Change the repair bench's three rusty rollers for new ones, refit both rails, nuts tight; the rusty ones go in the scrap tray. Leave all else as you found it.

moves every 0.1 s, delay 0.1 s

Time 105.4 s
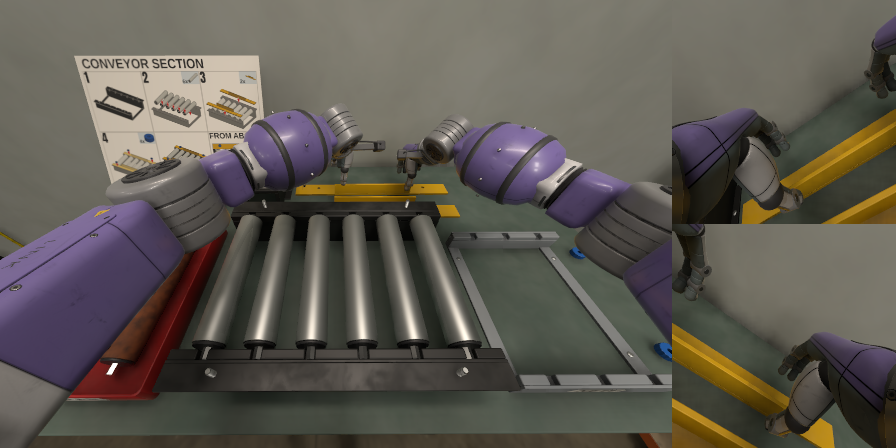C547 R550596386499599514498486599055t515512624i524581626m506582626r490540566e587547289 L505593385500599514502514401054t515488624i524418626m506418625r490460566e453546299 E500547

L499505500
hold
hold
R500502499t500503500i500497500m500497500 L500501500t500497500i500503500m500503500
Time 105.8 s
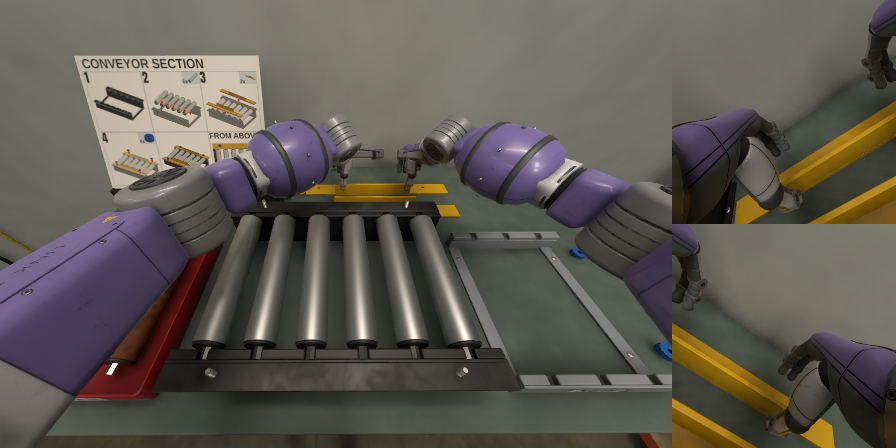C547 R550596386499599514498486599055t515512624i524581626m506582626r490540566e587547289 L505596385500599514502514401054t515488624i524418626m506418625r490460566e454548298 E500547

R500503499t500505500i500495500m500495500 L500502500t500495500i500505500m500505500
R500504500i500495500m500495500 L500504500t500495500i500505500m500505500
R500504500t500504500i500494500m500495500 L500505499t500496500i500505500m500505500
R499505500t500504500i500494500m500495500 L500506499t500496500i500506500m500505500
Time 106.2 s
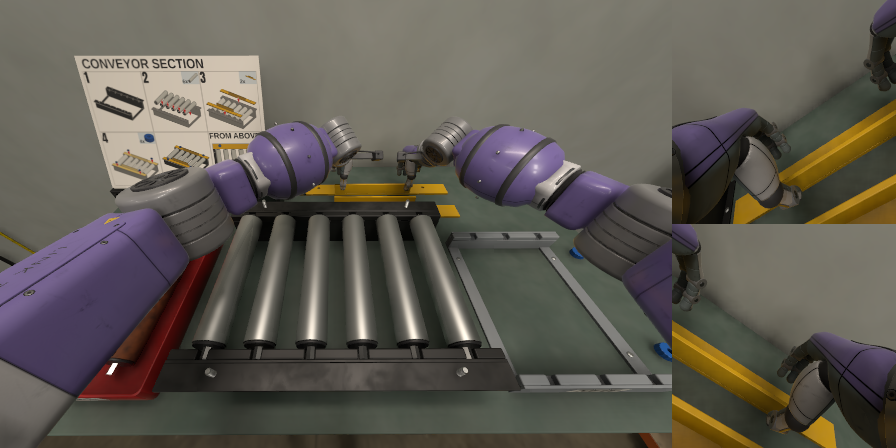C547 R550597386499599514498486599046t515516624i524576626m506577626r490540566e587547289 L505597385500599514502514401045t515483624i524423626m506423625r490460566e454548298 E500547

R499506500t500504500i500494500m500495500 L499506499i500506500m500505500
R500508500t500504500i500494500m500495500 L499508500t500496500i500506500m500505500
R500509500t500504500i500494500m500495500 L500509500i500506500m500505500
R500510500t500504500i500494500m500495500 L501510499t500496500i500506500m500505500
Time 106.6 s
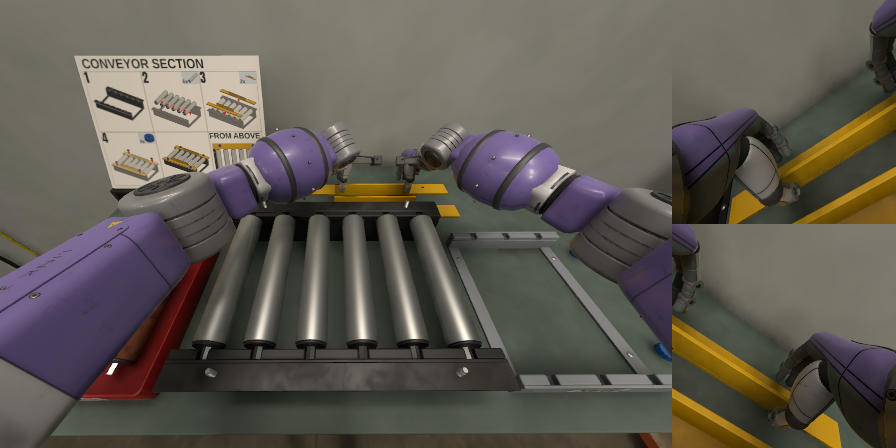C547 R550600386499599514498486599034t515521624i524569626m506570626r490540566e587549289 L505600385500599514502514401034t515479624i524431626m506430625r490460566e454549298 E500547

R500510499t500504500i500494500m500495500 L500511499t500496500i500506500m500505500
R500509500t500505500i500494500m500494500 L500511500t500496500i500506500m500505500
R500508500t500505500i500494500m500494500 L500509501t500496500i500506500m500505500
R500505500t500505500i500494500m500494500 L501505500t499496500i500507500m500505500
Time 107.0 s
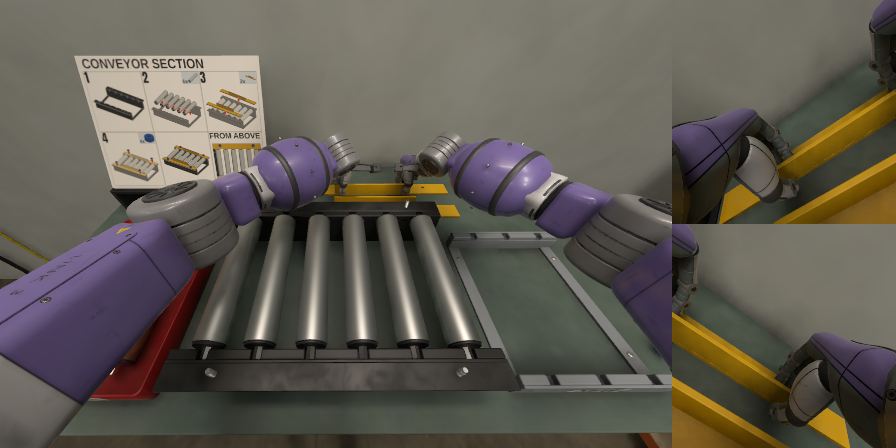C547 R550604386499599514498486599021t515526624i524561626m506563626r490540566e586551289 L505604385500599514502514401022t516475624i524438626m506436626r490460566e455552297 E500547

Rt500505500i500493500m500494500 L500502500t499496500i500507500m500505500
Rt500505500i500493500m500494500 Lt500496500i499507499m500506499
Rt500505500i499494500m500494500 Lt500495500i499506499m500506499
Rt500505500i499498499m500494500 Lt500495500i500502499m500505500
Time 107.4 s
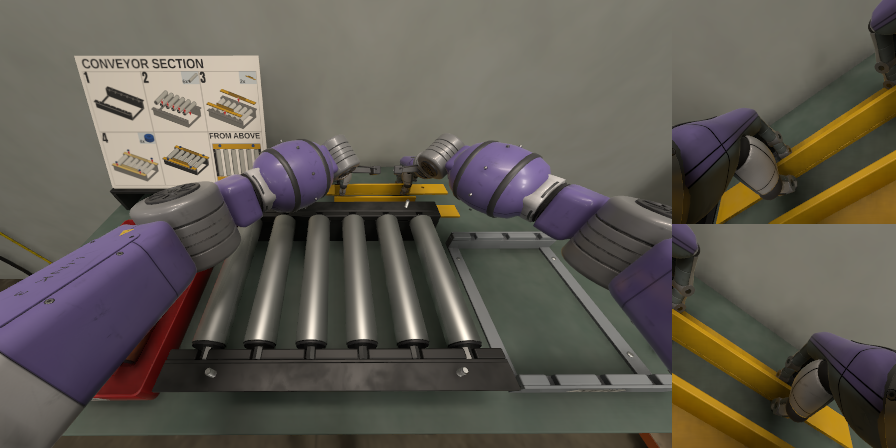C547 R550605386499599514498486599008t515532625i525554627m506556626r490540566e586551288 L505605385500599514502514401010t515470624i524446626m506443625r490460566e455552297 E500547

Rt500505500i499499499 Lt500495500m500504501
Rt500502499i500498499m500499499 Lt500495500m500504500
Rt503523491i497486495m499490494r500500499 Lt502479492i497511496m499508495r500500499
Rt506543476i493476488m498480487r500500497 Lt506460478i494521490m498518488r500500497
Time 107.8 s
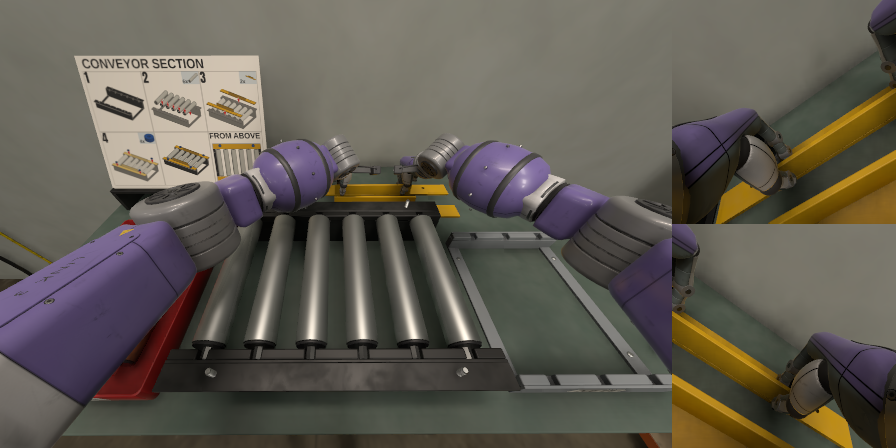C547 R550605386499599514499486599003t515534625i524551626m506552626r490540566e586551289 L505605385500599514502514401004t515466625i524447625m506448626r490460566e455552297 E500547

Rt510554460i490470482m498475481 Lt509448461i492528483m498525480
R500498500m498476482r500500497 L500498500t509450463m498524482r500500497
R500491500i489470482m497475482r500500497 L500491500t509450463i491530483m497526481r500500497
R500480500t509552461i489469481 L500480500r500500497
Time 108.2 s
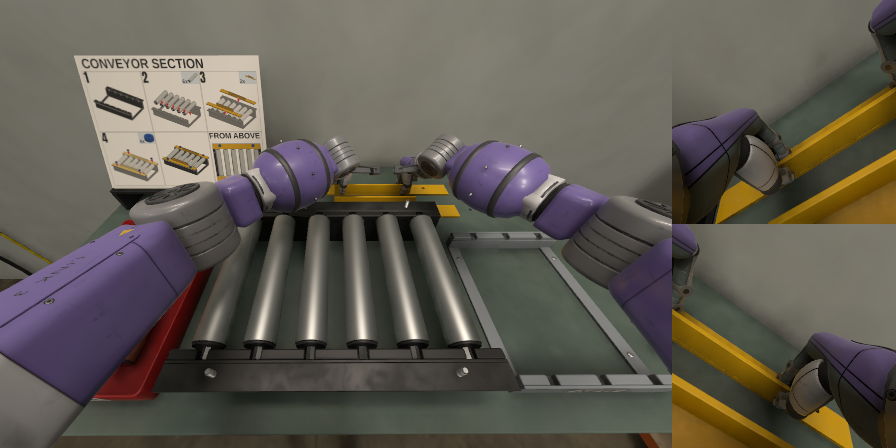C547 R550605385499599514499486599000t515536624i524550626m506550624r490541562e586551288 L505605384500599514502514401000t515462623i524449625m506448625r490460562e455552297 E500547

R500464500r500501497 L500464500i491530482r500500497e493482505
R499450499 L500452499e491475506
R500444493 L500445493r500499497
R500445485r500501497e516475495 L500445485
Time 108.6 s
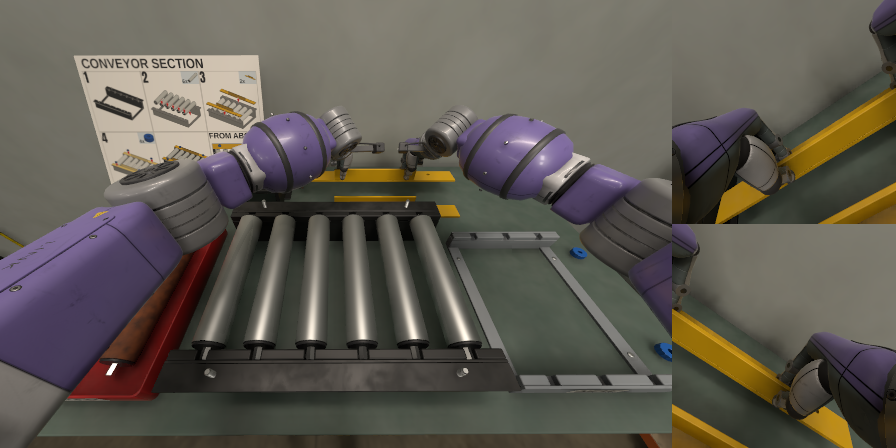C547 R550589385499599514499486599000t515536624i524550626m506550625r490541559e588546289 L505589384500599514502514401000t515463623i524449626m506448625r490460559e452546299 E500547

R500455468e525481486 L500455468
R500470452e532487478 L500471452r500499499
R498485440e535493472 L498485440
R492495436 L492495436
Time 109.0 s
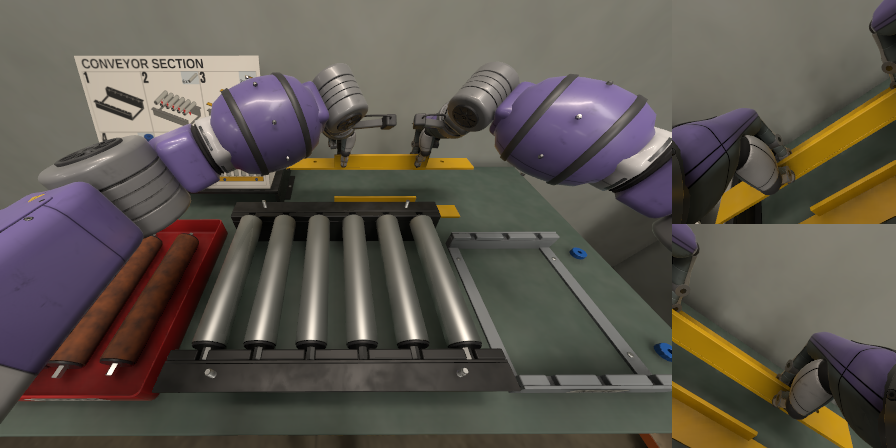C547 R550572370500599514499486599000t515536624i524550626m506550625r490542556e598538283 L505573369500599515502515401000t515463623i524449626m506448625r490458557e442539299 E500547

R476502442 L476502442r500499499e458506488
R459503453 L459504453e450504483
R448505466 L448505466e446505477
R447505474 L447505474e449504474
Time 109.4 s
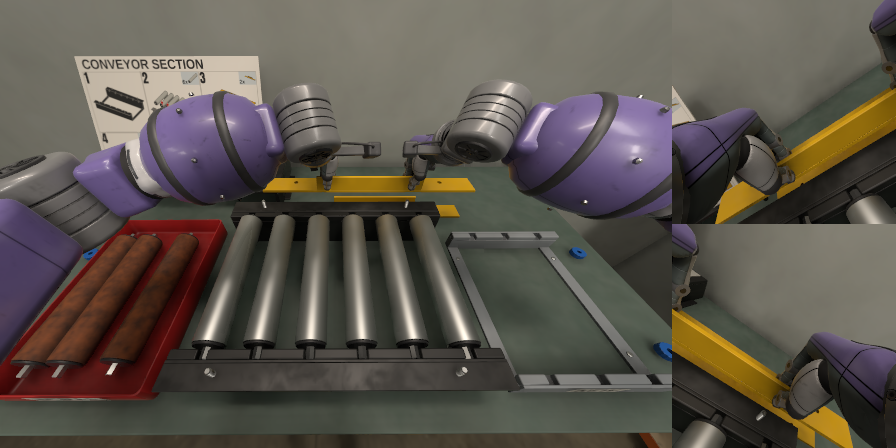C547 R538573347499599514499486599000t515536624i524550626m506550625r490542556e605538277 L493573347500599515502515401000t515463623i524449626m506449625r490457556e424541294 E500547

R460503482 L460503482e462500478
R474502488 L474503488
R489500495 L489501495
hold
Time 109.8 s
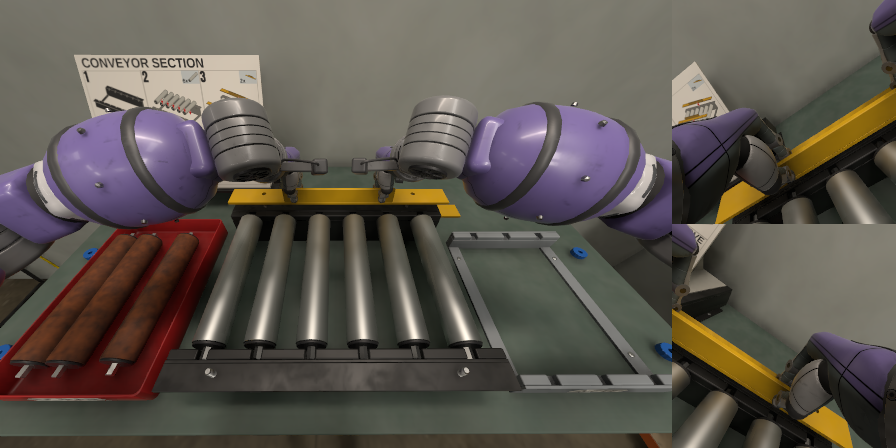C547 R523574340499599514499486599000t515536624i524550626m506550625r490542556e596540285 L478574340500599514502514401000t515463623i524449626m506449625r490457556e408542285 E500547

hold
hold
R499502499502499500500 L499502499501500501500i490530481m497525482
R499506499 L498506498
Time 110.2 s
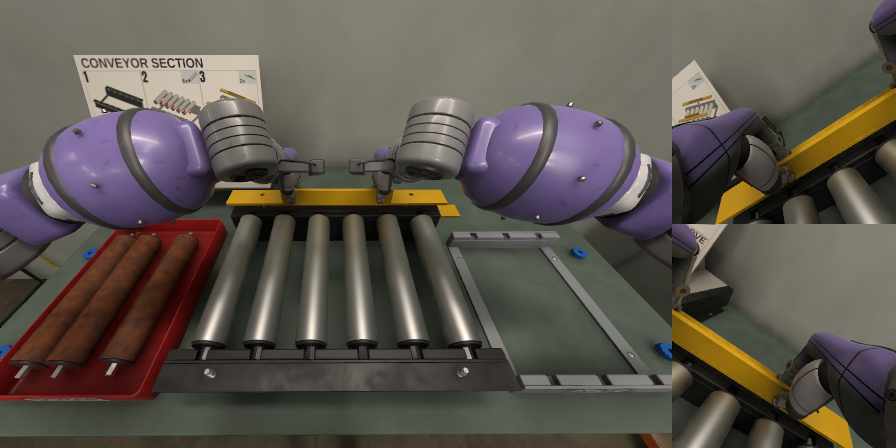C547 R523574340499599514498486599000t515536624i524550626m506550625r490542556e595540285 L478575340500599514502514401000t515463623i524449626m506449625r490457556e407542284 E500547

R499507499 L499508499501500500500
R500506500501500500500 L500507500
R500507500 L500507500
R500509500 L500508499
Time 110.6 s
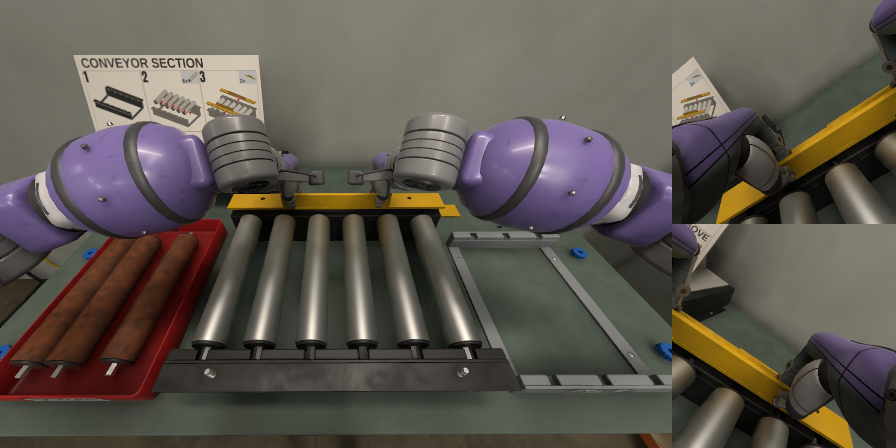C547 R522578340499599515498485599000t515536624i524550626m506550625r490542556e595542285 L478578339500599515502515401000t515463623i524449626m506449625r490457556e406544283 E500547

R500510500 L500510499
R500510499 L500511499
R500506499 L500507499
hold
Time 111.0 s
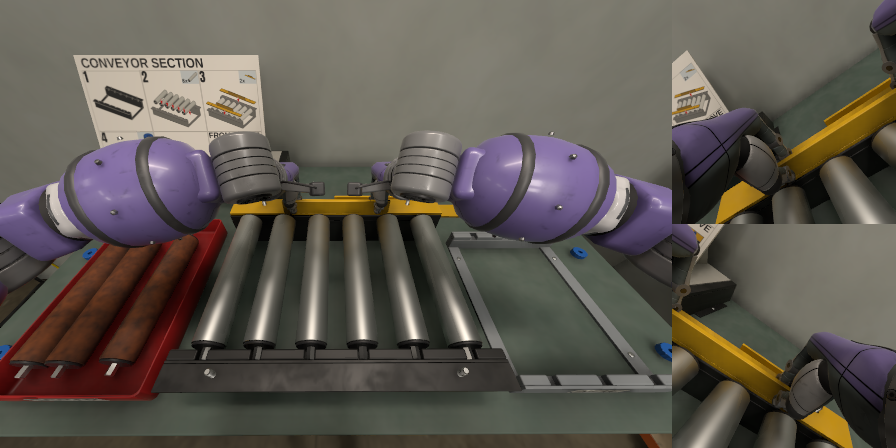C547 R522582340499599516498484599000t515536624i524550626m506550625r490542556e596544284 L477582339500599515502515401000t515463623i524449626m506449625r490457556e406546283 E500547

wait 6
R500499499t504531485i494483492m498487492 L500500500t503471486i495517492m498514492
Rt501500500i500501500m500499500 Lt501500500i500501500m500501500
Rt500499500m500501500 Lt500501500i501499500m499499500
Rt499499500i499501500m499501500 Lt500501500i501499500m499499500
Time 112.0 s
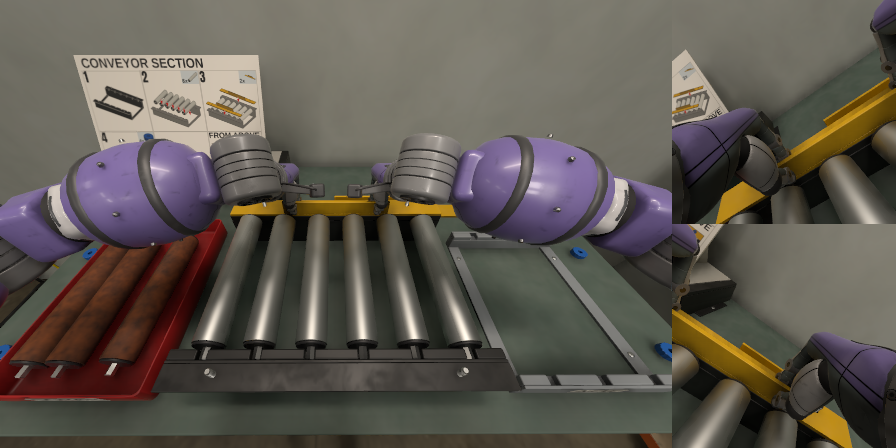C547 R522582340499599516498484599002t516535624i525552626m507552626r490542556e596545284 L477582340500599516502516401002t515465624i524448626m507448626r490457556e406547283 E500547

Rt499499499i499501500m499501499 Lt500501499i500498499m500498499
Rt500498499i499502500m499502499 Lt500501499i500498499m500498499
Rt500493500i499511499m500509499r500499504 Lt500506500i501489499m500490500r500501504
Rt500489501i500518500m500516500r500498506 Lt500511501i500484500m500486501r500502506
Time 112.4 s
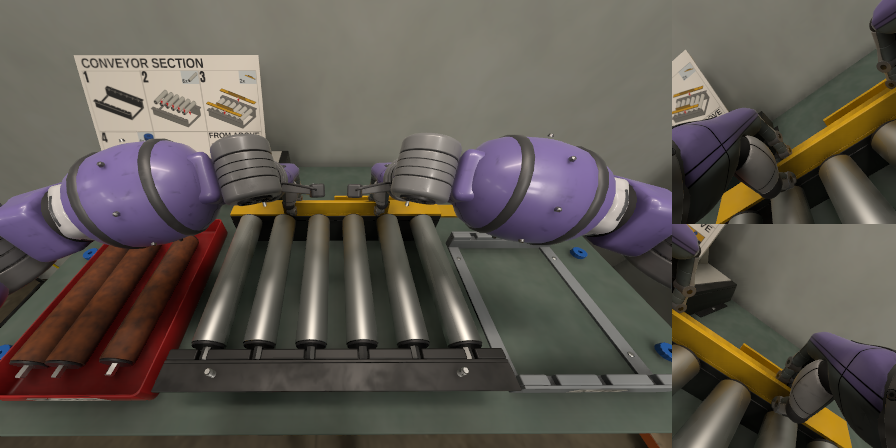C547 R522582340499599516498484599007t515533623i524554626m506554625r490542556e596544284 L477582340500599515502515401007t515467623i524445625m507445625r490457556e406547283 E500547

Rt500486501i500518499m500518500r500498506 Lt500515501i500482500m500483500r500503507
Rt500485501i500516500m500517501r500499505 Lt500516500i499483500m500483500r500501505
Rt500489500i500511499m500512500r500500504 Lt500511500m500488500r500500504
Rt500495500m500507500 Li499494500
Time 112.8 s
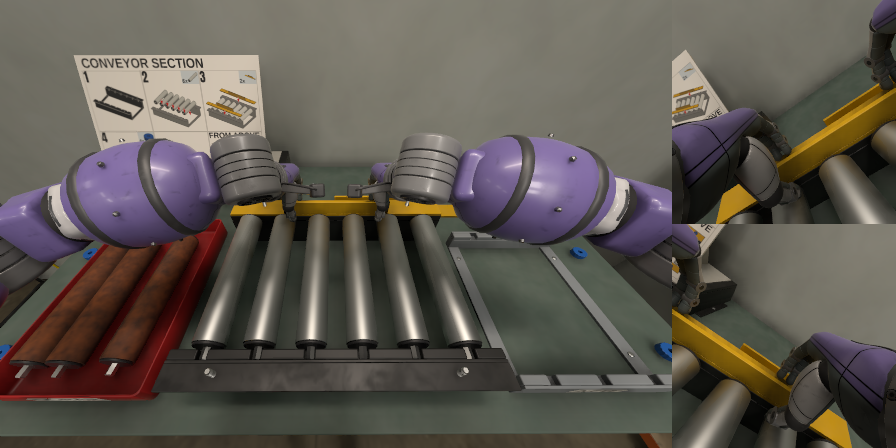C547 R522582340499599516498484599045t515516625i524576626m506576625r490540564e596544284 L477582340500599515502515401045t515484624i524423625m507424625r490460564e406547283 E500547

Ri500503500
Lr500500501
hold
Lt500499500
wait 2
R500496500 L500496500
R500488500 L500488500
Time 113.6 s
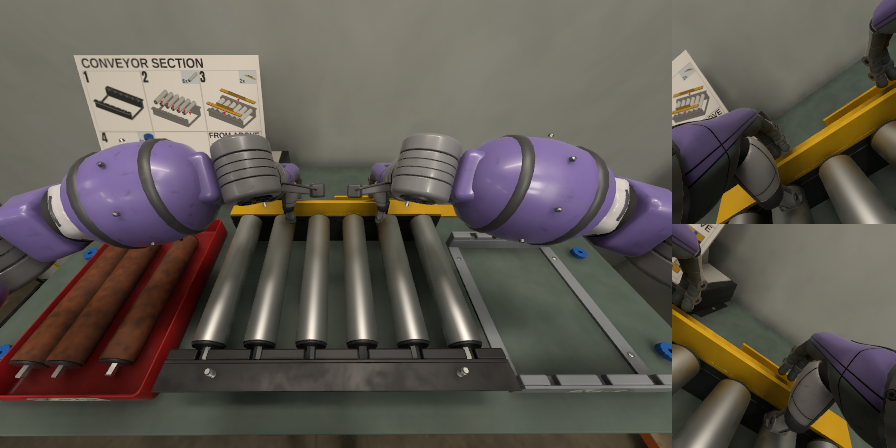C547 R522582340499599516498484599052t515513625i524581625m506580625r490540566e596544284 L477582340500599515502515401052t515487624i523420625m507420625r490460566e406547283 E500547

R503480500 L497479499
R509474499500501500500e506484498 L491474499e494484499
R522478497499501500500e516484490 L479478498499499500500e484484490
R538491496498502500500e528491477 L462491496499498500500e472490477
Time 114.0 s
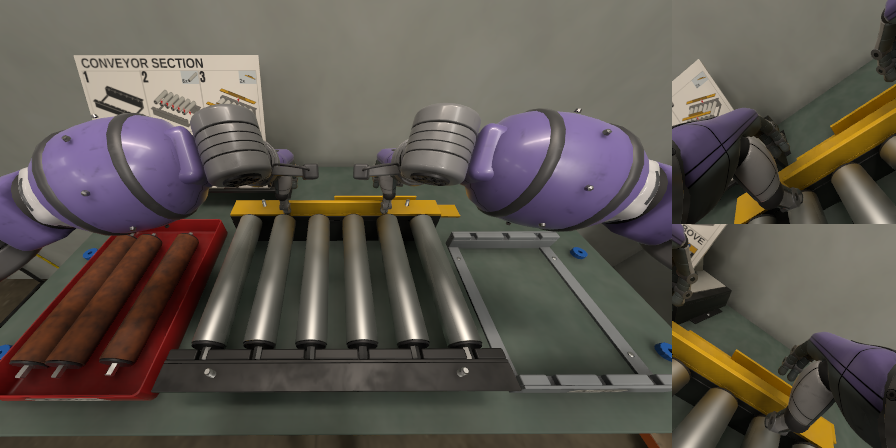C547 R524574340499599516498484599052t515513625i524581625m506580625r490540566e597541284 L476575339500599515502515401052t515487624i523420625m507420625r490460566e405543283 E500547

R553502495498502500500e537496464 L448502494498498500500
R560507494497503500500e538496458 L440506493497498500500
R564507494497503500500e535496454 L436507493497498500500
R564507493497503500500e532492452 L435507494498497500500
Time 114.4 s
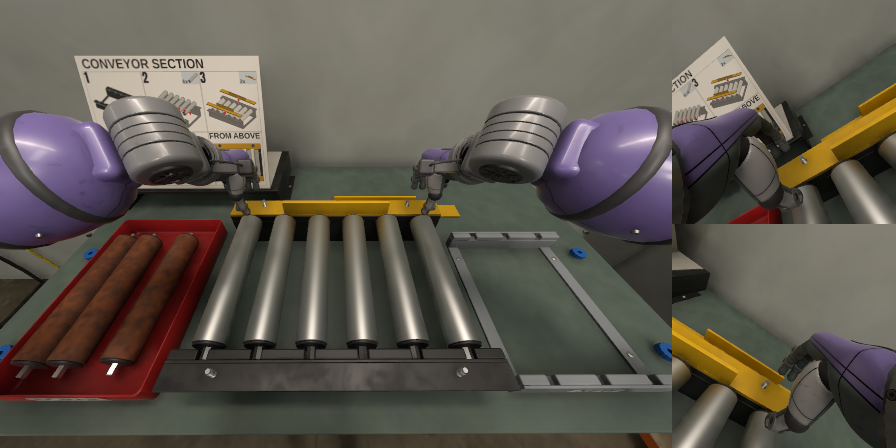C547 R544574338500599513501487599052t515513625i524581625m506580625r490540566e611538271 L456574337500599513505513401052t515487624i523420625m507420625r490460566e391540270 E500547

R563507493498503500500 L437507494498497500500
R564507494498503500500 L437507494497497500500
R565507494497503500500 L435507493497497500500
R563508494497502500500 L437507493498498500500
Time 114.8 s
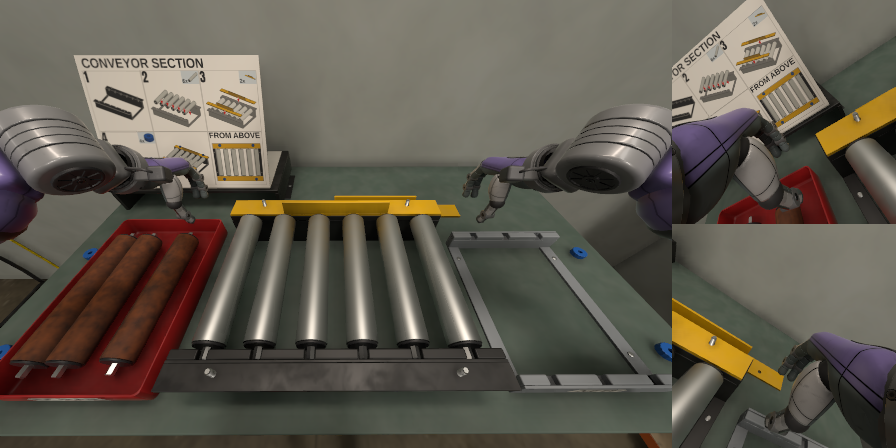C547 R572576335500600510506490599052t515513625i524581625m506580625r490540566e622534251 L429577334499600509509509401052t515487624i523420625m507420625r490460566e380536249 E500547

R563508494498502500500 L437507494498498500500
R563507494498503500500 L437507494498497500500
R565507494498503500500 L436507493498497500500
R564507494497503500500 L436507493498497500500
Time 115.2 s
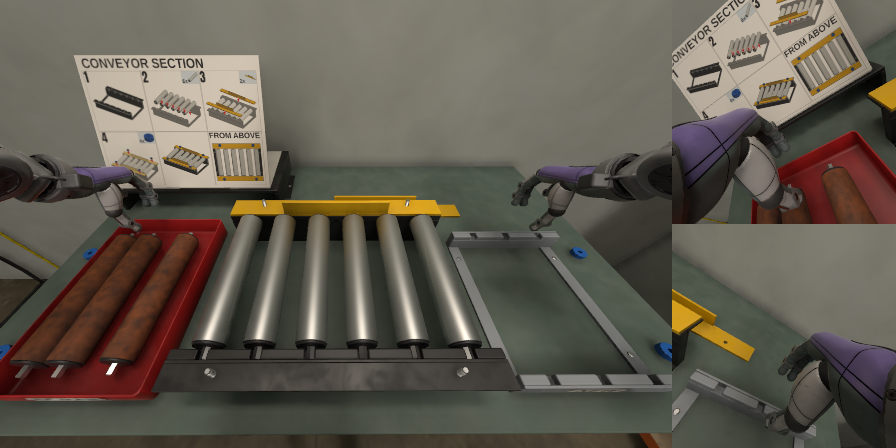C547 R599580333500600506509494599052t515513625i524581625m506580625r490540566e626531236 L402580331499600506512506401052t515487624i523420625m507420625r490460566e376532234 E500547

R564507493497503500500 L435507493497497500500
R563508494498503500500 L436508494497497500500
R560512494498503500500 L441512495498498500500
R553520495498502500500 L448520495499498500500
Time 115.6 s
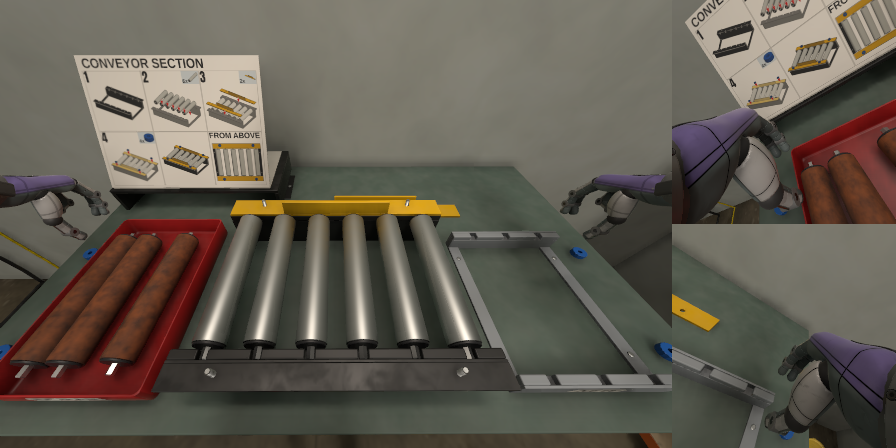C547 R629583330500600502514498599052t515513625i524581625m506580625r490540566e627530230 L371583327500600502516502401052t515487624i523420625m507420625r490460566e375529228 E500547

R541529496499502500500 L459530495499498500500
R525537498 L475537497
R512535499 L489535499
R505529500 L495528500
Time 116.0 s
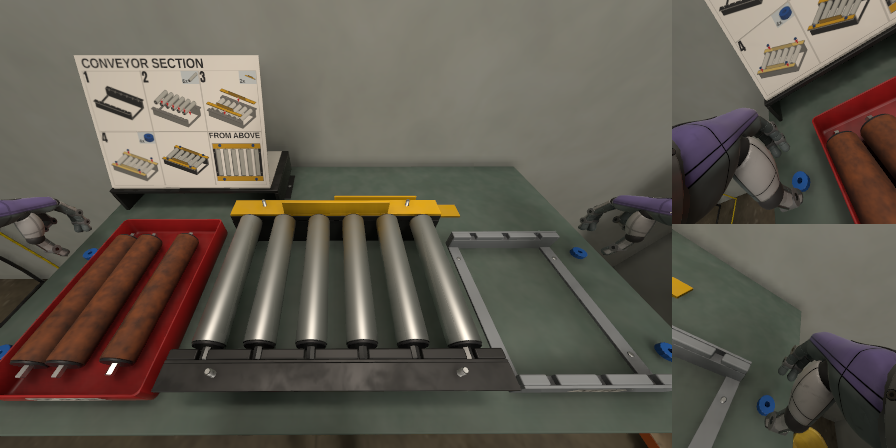C547 R644596329499600501516500599052t515513625i524581625m506580625r490540566e627532233 L357596326501600500518500402052t515487624i523420625m507420625r490460566e375531230 E500547

R501517500 L499517500
R499507500 L500507500
hold
R500500500499500500500 L500500500
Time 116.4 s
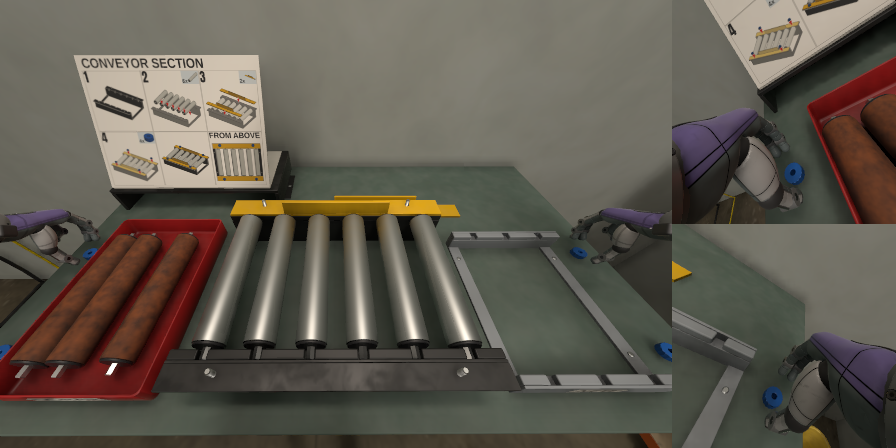C547 R645602329500600501516499599052t515513625i524581625m506580625r490540566e627534234 L356602326500600500518500402052t515487624i523420625m507420625r490460566e375534232 E500547

hold
hold
hold
R499505500t500506500i500494500m500495500 L500505499t500494500i500505500m500506500
R498510500t500512500i500489500m500489500 L500510499t500489500i500511500m500511500
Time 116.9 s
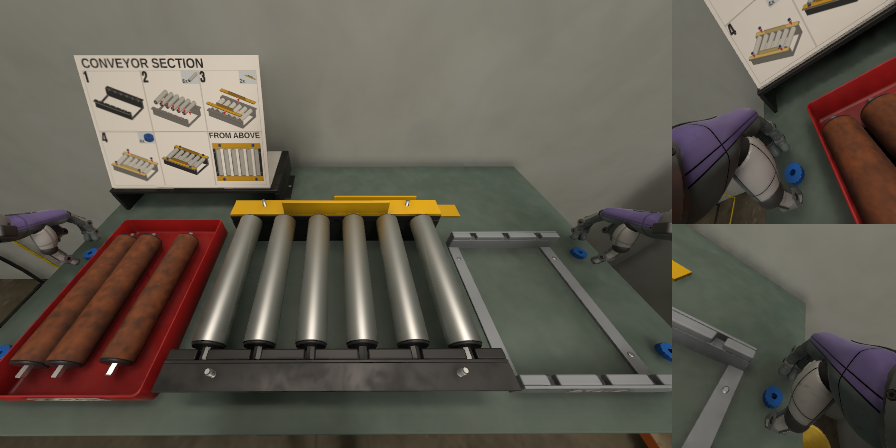C547 R645602329500600500516500599052t515513625i524581625m506580625r490540566e627534235 L356602326500600501518500402052t515487624i523420625m507420625r490460566e375534232 E500547

R498513499t500512500i500488500m500488500 L500513499499500500500t500488500i500512500m500512500
R500512500t500511500i500487500m500488500 L501512500t500489500i500512500m500512500
R500508500t500501500i500498500m500499500 L501508500t500491500i500505500m500505500
R500503500t500507498i499496499m500497499r500500499 Lt500497500i500505500m500505500
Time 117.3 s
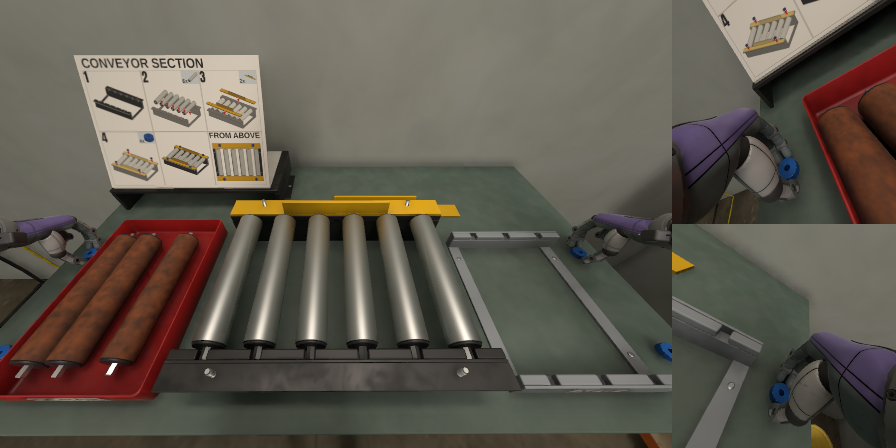C547 R644607329500600500516500599026t515526625i524567626m506567625r490540566e626535236 L356607325500600500518500402026t515474624i523433625m507433625r490460566e376535233 E500547

Rt501515496i499493498m500494498r500500497 Lt500498499i500502499m499502499
Rt502520494i499489497m499489497 Lt501490497i499506498m499506497r500500498
Rr500500497 Lt502482494i499508497m499509496r500500497
Rr500500497 Lt502481494r500500497
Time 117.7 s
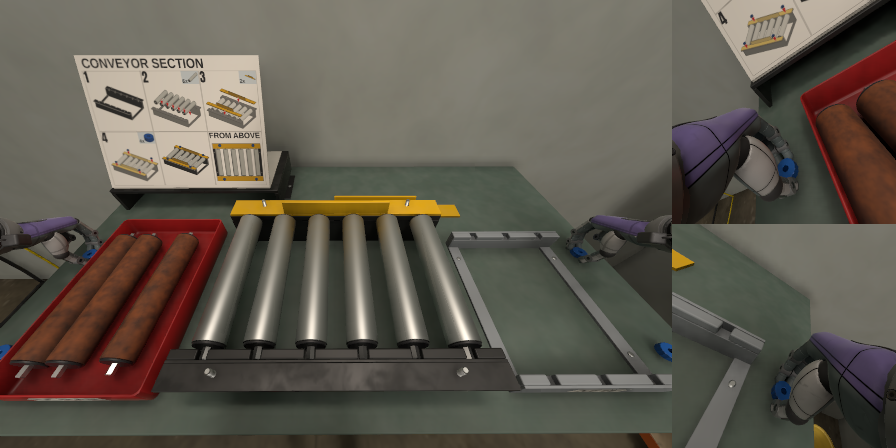C547 R644608328500600500516500599020t515530624i524564625m506565625r490540563e626535236 L356608325500600500518500402022t515473624i524436625m506436625r490460566e376535233 E500547

Ri498490497 Lt501481494i499509498m500509497r500500497
Rt501518494r500501497 Lr500500497
Rr500501497 Lt501483495r500500497
Li498510497m500510496r500500497
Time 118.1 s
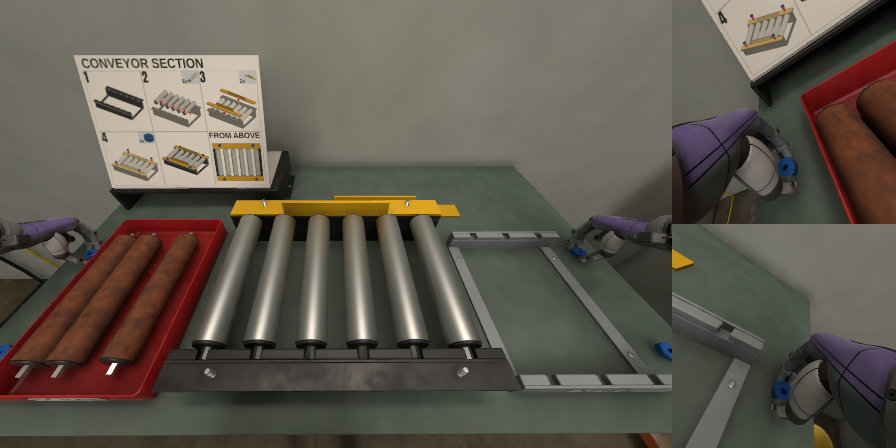C547 R644608329500600500516500599020t516530624i524564625m506565625r490541560e626535236 L356608325500600500518500402020t515471624i524436625m506436625r490459561e376535233 E500547

Rr500501498
Lr500499497
hold
Rr500501499
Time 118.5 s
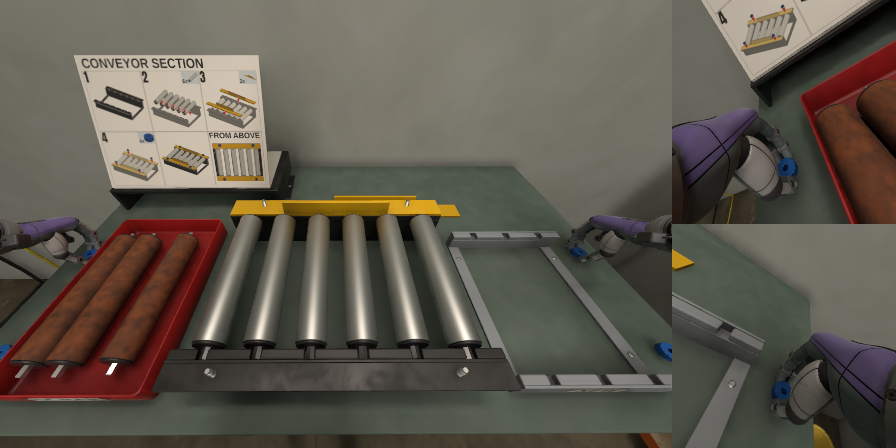C547 R644608329500600500516500599020t516530624i524564625m505565625r490542557e626535236 L356608325500600500518500402020t515471624i524436625m506437625r490459559e376535233 E500547

Lt501482494r500499499
R500501501t500517494
hold
R500500500
R500496500 L500496500
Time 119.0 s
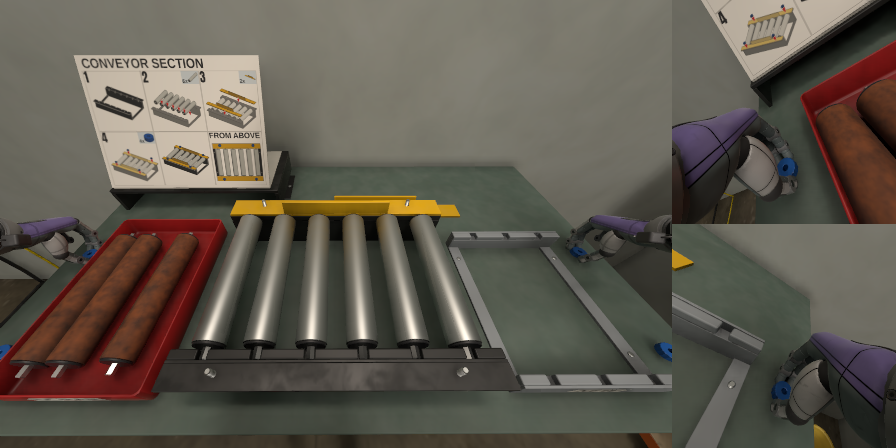C547 R644608329500600500516500599020t515530624i523564625m505565625r490543556e626535236 L356608325500600500518500402020t515471624i524436625m506437625r490458556e376535233 E500547

R500488500 L500488500
R498475500 L502475501
R495461500500499500500 L506461501500501500500
R485453503500498500500 L516454503500503500500
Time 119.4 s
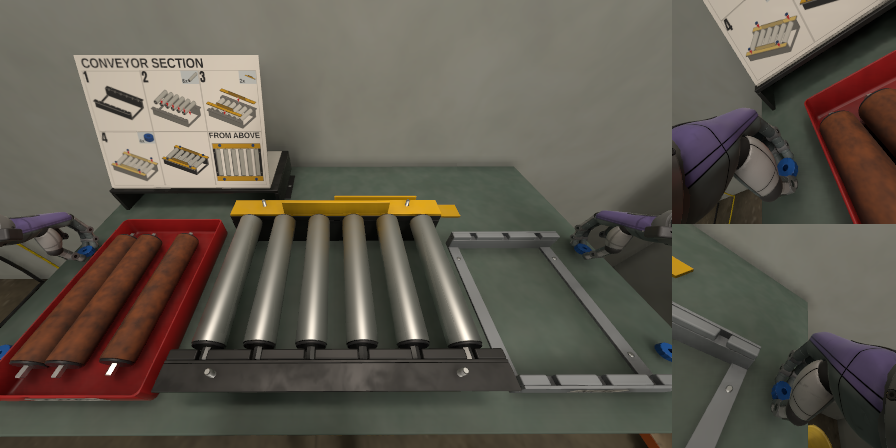C547 R644603329500600500516500599020t515530623i523564625m505565625r490543556e627534235 L356603325500600500518500402020t515471624i524436625m506437625r490458556e375534232 E500547

R471454505500496500500 L529454506500504500500
R457464508500494500500 L543464509500506500500
R447476510500492500500 L553477510500508500500
R440487511500491500500 L560487512500509500500
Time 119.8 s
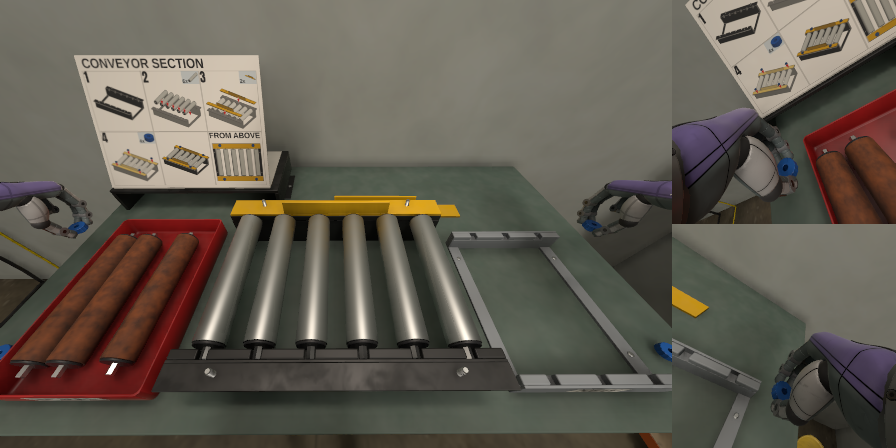C547 R633584331500600500511499599020t515530623i523564625m505565625r490543556e627530232 L368584328500600500513500401020t515471624i524436625m506437625r490458556e375530230 E500547

R437492512500491500500 L563492512500509500500
R436493512500490501500 L565494513500510499500
R436494512499490501500 L564494513499510499500
R438494512500491500500t501517495m500491496e493506528 L562494512500509500500e507509529
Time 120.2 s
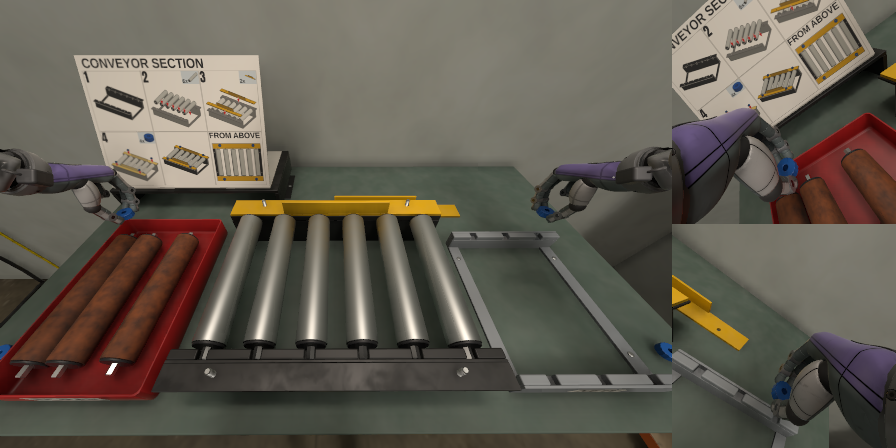C547 R606580335500600501497499600020t515530623i523564625m505565625r490543556e626533238 L394580333500600500499500400020t515471624i524436625m506437625r490458556e376533236 E500547

R435494512500491500500 L565494512500509500500e510508533
R436493512500490501500 L564494512500510499500e513509536
R437494511500490501500 L563494512500510499500e516510538
R437494511500491500500 L563495512500509499500e520510540
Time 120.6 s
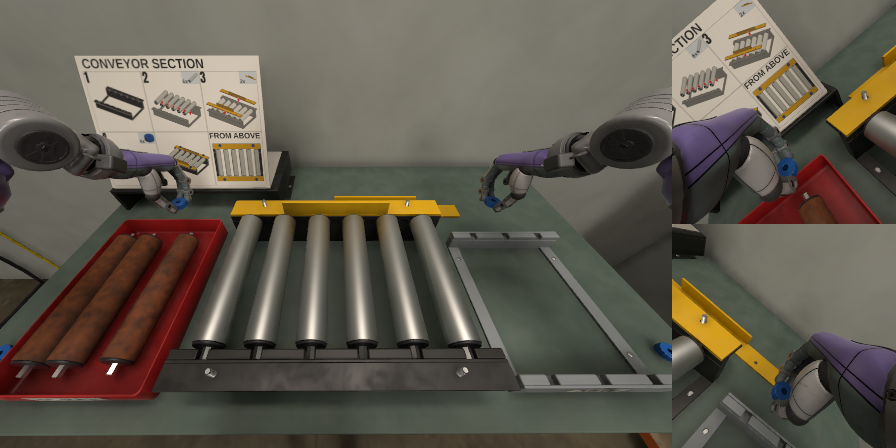C547 R579577340500600500483500599020t515529624i523564625m506564625r490543556e622536251 L421578338500600500485500401020t515471624i524436625m506437625r490458556e380537249 E500547

R437494512500491500500 L564494513500509500500e524509542
R441495511500491500500 L559494512500509500500e526506540
R448496509500492500500 L552495510500508500500
R462499507501494500500 L538499507501506499500
